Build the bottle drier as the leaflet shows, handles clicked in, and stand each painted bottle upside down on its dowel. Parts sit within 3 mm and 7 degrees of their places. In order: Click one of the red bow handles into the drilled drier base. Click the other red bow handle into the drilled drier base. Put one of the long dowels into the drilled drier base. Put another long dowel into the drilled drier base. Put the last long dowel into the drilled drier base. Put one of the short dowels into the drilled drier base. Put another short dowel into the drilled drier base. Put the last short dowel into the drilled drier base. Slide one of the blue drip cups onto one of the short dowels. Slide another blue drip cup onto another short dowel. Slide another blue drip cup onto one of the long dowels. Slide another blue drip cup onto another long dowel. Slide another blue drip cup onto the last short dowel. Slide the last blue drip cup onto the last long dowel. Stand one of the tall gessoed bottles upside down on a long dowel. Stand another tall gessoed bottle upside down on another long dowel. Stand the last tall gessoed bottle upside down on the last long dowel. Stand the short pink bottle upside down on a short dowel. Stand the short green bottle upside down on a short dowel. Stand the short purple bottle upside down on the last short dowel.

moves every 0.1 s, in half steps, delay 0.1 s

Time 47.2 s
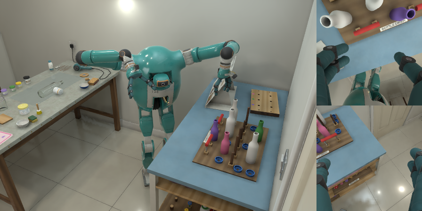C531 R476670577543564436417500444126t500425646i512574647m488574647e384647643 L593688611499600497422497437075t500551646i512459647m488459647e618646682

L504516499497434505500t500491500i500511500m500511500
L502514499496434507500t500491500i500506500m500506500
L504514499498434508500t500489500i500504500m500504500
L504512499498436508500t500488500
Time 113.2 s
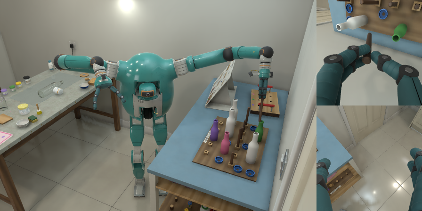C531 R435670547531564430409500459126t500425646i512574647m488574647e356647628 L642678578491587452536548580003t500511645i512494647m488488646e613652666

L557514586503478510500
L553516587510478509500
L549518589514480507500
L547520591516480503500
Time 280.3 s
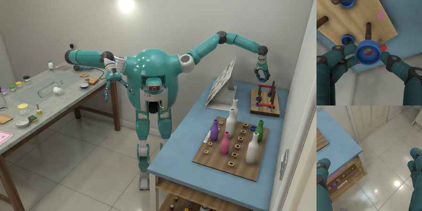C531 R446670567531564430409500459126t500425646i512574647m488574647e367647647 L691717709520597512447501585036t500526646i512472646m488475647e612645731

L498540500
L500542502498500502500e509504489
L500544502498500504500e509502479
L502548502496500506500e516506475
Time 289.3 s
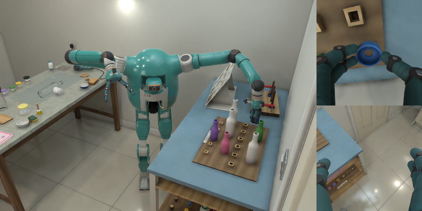C531 R446670567531564430409500459126t500425646i512574647m488574647e367646647 L654737609511599492563499578036t500527646i512474646m488474647e626661681

L551450575500492498500
L553450577500492498500
L553452577500490498500
L555454580500490498500
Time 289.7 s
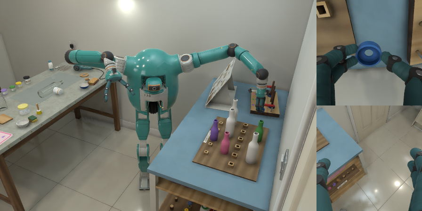C531 R446670567531564430409500459126t500425646i512574647m488574647e367646647 L665726626514599492557499582036t500527646i512474646m488474647e625656695

L555454580498492498500
L555454580498492498500e491492550
L553454579500490498500
L553456579500490498500
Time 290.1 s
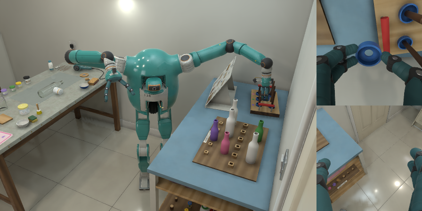C531 R446670567531564430409500459126t500425646i512574647m488574647e367647647 L676717641515598492552499585036t500527646i512474646m488474647e624652706

L555454580498490496500
L555456580498490496500
L555458580500490496500
L555458578500488496500
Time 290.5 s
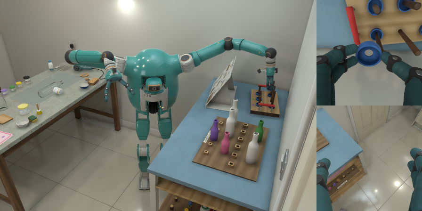C531 R446670567531564430409500459126t500425646i512574647m488574647e367647647 L689706662518598492545499590036t500527646i512474646m488474647e621650713

L553460575498488496500e500504506
L548470569498488496500e502508502
L540480559498488496500
L527492542498490496500
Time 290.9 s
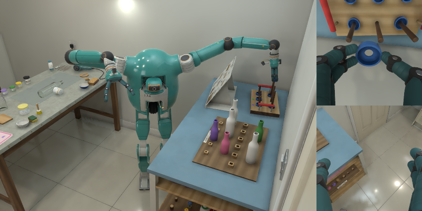C531 R446670567531564430409500459126t500425646i512574647m488574647e367647647 L699699676521598492537499593036t500527646i512474646m488474647e621651714

L518502527500492498500
L511504515500494498500
hold
L500502502
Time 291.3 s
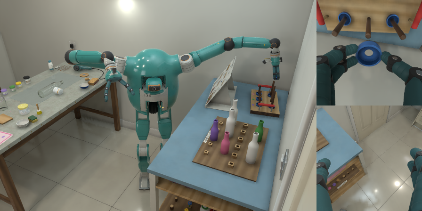C531 R446670567531564430409500459126t500425646i512574647m488574647e367647647 L704699683523597493531500595036t500527646i512474646m488474647e622651714

hold
L500500500
hold
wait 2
L500518498502500502500
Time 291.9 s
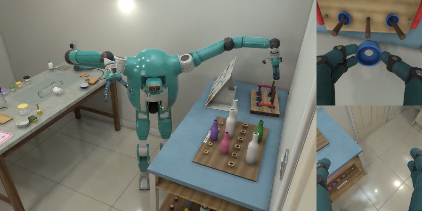C531 R446670567531564430409500459126t500425646i512574647m488574647e367647647 L704699683523597493531500595036t500527646i512474646m488474647e621651714

L500536496502498504500
L500544494502498504500
L500544496502500504500
L500544498502500502500
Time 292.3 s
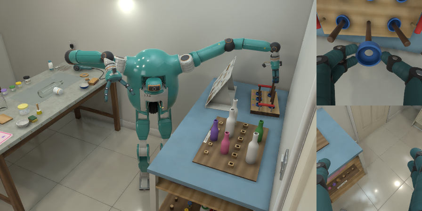C531 R446670567531564430409500459126t500425646i512574647m488574647e367647647 L704706682521598494530499595036t500527646i512474646m488474647e622652713

L500546500
L500550500500500498500
L498552502498500496500
L498556502497500492500e496506526
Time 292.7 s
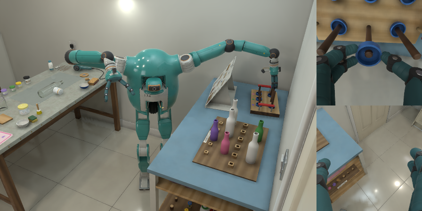C531 R446670567531564430409500459126t500425646i512574647m488574647e367647647 L704716682520598495530498595036t500527646i512474646m488474647e623654712

L496560502495500488500e496506530
L496562502495500484500t500494499i500504499e492502530
L496562506495500482500t500493499i500505499m500507499
L496558502495500486500
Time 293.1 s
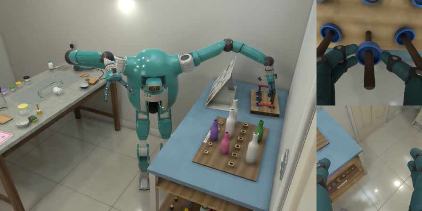C531 R446670567531564430409500459126t500425646i512574647m488574647e367647647 L703731682531595492530498595036t500527646i512474646m488474647e621654718

L496556502497500492500t500492498
L498548500i500505499
L500536502
L500518502
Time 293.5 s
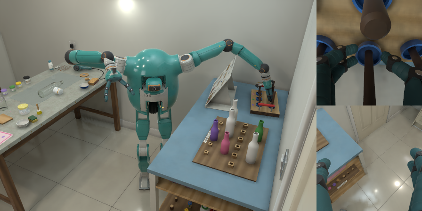C531 R446670567531564430409500459126t500425646i512574647m488574647e367647647 L703742682536593490530499595036t500527646i512474646m488474647e622655718

hold
hold
R491492491502504500500 L498500502500500500500t500495499i500504499m500506499
R479486479506510500500t500504500i500496500m500496500 Lt500498500i500501500m500502500
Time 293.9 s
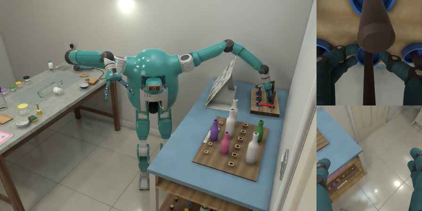C531 R446670566531564430409500460126t500425646i512574647m488574647e367647647 L703743682536593490530499595036t500527646i512474646m488473647e622656717

R462490464508514502500t500512500i500488500m500488500 Lt500501500i500499500m500499500
R447502451508516502500 Lt500502500i500498500m500498500
R434512440508516502500t500510499i500489499m500489499 Lt500503500i500497500m500497500
R428518435508516502500t500507500i500489500m500489500 Lt500504500i500495500m500496500
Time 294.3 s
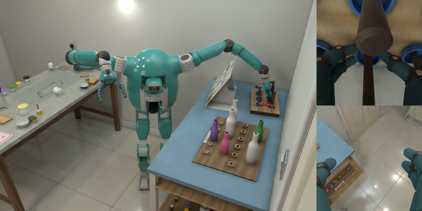C531 R436669557523569431405501469109t500436646i512562647m488562647e368647645 L703743682536593490530499595040t500529646i512473647m488471648e622656718

R426522435508516502500t500506500i500489500m500489500 Lt500507500i500493500m500493499
R424528437506516504500t500506500i500488500m500488500 L502496498i500494500
R426530441504516504500t500506500i500489500m500489500e507508486 L500478500m500497499
R425534443504516502500t500507500i500488500m500488500e509506485 L498454504t500503500i500497500m500498500
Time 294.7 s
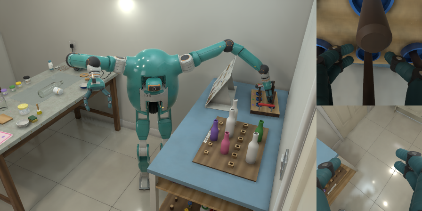C531 R419675543513573433402500481088t500444646i512549647m488549647e370649641 L703743682536593490530499595052t500535646i512466647m488465647e622656718

R423536447504516500500t500508500i500488500m500488500 L498434508t500509500i500490500m500492500
R421544451504516500500t500509500i500488500m500488500 L498422508i500491500e484486531
R421542455502516502500t500509500i500495500m500495500 L498412508m500493500e482486531
R423544457502518502500t500509500i500495500m500495500 L498410508e483484523
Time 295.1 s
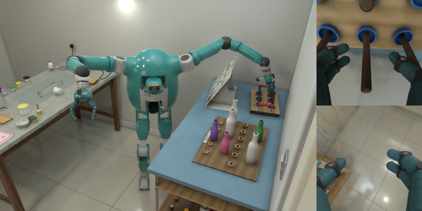C531 R402683532505576435400501493065t500453646i512535647m488535647e371652638 L702727684536593490530499595067t500543646i512458647m488459647e619652723

R422548459502518500500t500509500 L498422508500504500500
R424542459500516500500t500502500 L498436504502510500500
R434538464500514500500t500512498i500489498m500489498 L494446498506526500500
R444530468500512502500t500505500i500499500m500499500 L487450487510544501500
